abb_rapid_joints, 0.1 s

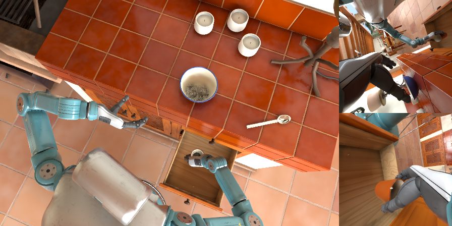R joints 51 62 -63 109 79 -48 -93, 471 -238 492, 42 0 -91, -45 87 -21, 69, tips 15 -1 125, 21 83 125, 4 83 125. L joints 98 50 -38 138 91 -57 -53, 489 61 975, 78 -45 -42, 50 87 0, 95, tips 15 8 124, 21 -102 126, 5 -102 126. Torso joints 50. Camera 305 -156 1857, 24 10 -97, 37 -93 -1
T_ROB_R: MoveAbsJ [51.4,61.6,-62.6,109.4,78.7,-47.8,-93.4], vmax, fine, tool0;
T_ROB_R: g_MoveTo 69.0;
T_ROB_R: Set_thumb [15.3,-0.9,125.2];
T_ROB_R: Set_index [21.3,83.1,125.3];
T_ROB_R: Set_middle [4.3,83.1,125.4];
T_ROB_L: MoveAbsJ [98.2,50.4,-37.6,138.3,91.3,-56.9,-53.1], vmax, fine, tool0;
T_ROB_L: g_MoveTo 94.6;
T_ROB_L: Set_thumb [14.7,7.7,124.4];
T_ROB_L: Set_index [21.4,-101.7,125.6];
T_ROB_L: Set_middle [4.6,-102.2,125.6];
Set_torso [50.3];

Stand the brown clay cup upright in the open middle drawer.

T_ROB_R: MoveAbsJ [48.6,58.5,-63.9,103.8,77.6,-44.3,-97.2], vmax, fine, tool0;
T_ROB_R: g_MoveTo 54.2;
T_ROB_R: Set_thumb [15.6,8.6,126.4];
T_ROB_R: Set_index [20.9,73.8,125.2];
T_ROB_R: Set_middle [4.1,76.9,124.3];
T_ROB_L: g_MoveTo 95.2;
T_ROB_L: Set_thumb [14.7,7.9,124.6];
T_ROB_L: Set_index [21.3,-102.2,125.5];
T_ROB_L: Set_middle [4.7,-102.6,125.4];
